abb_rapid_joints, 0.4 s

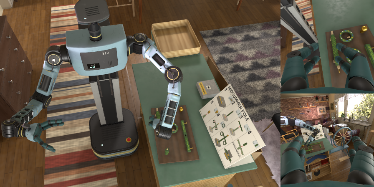R joints 22 27 19 94 -74 91 -140, 515 -237 426, 33 94 -8, 93 -34 -11, 112, tips 19 -66 131, 19 66 131, -19 66 131, -19 -66 131. L joints 82 35 -116 66 -64 104 100, 386 295 153, -74 6 -67, 23 96 -16, 39, tips 19 28 131, 19 -28 131, -19 -28 131, -19 28 131. Torso joints 832. Base. Camera 1091 53 1444, -58 11 -81, 21 98 -1
T_ROB_R: MoveAbsJ [22.4,27.5,19.0,93.8,-74.1,90.6,-140.1], vmax, fine, tool0;
T_ROB_R: g_MoveTo 111.7;
T_ROB_R: Set_thumb [18.6,-65.8,131.2];
T_ROB_R: Set_index [18.6,65.7,131.2];
T_ROB_R: Set_middle [-18.6,65.7,131.2];
T_ROB_R: Set_ring [-18.6,-65.7,131.2];
T_ROB_L: MoveAbsJ [82.3,35.5,-116.2,66.3,-64.3,103.5,100.3], vmax, fine, tool0;
T_ROB_L: g_MoveTo 39.5;
T_ROB_L: Set_thumb [18.6,27.8,131.5];
T_ROB_L: Set_index [18.6,-27.8,131.4];
T_ROB_L: Set_middle [-18.6,-27.9,131.4];
T_ROB_L: Set_ring [-18.6,27.9,131.4];
Set_torso [832.1];
Set_base [0.0,0.0,0.0];

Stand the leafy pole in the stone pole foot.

T_ROB_R: MoveAbsJ [22.4,27.5,19.0,93.8,-74.1,90.7,-140.2], vmax, fine, tool0;
T_ROB_L: MoveAbsJ [85.0,35.3,-122.3,64.2,-62.0,104.5,107.5], vmax, fine, tool0;
T_ROB_L: g_MoveTo 40.0;
T_ROB_L: Set_thumb [18.6,27.9,131.5];
T_ROB_L: Set_middle [-18.6,-27.8,131.4];
T_ROB_L: Set_ring [-18.6,27.8,131.4];
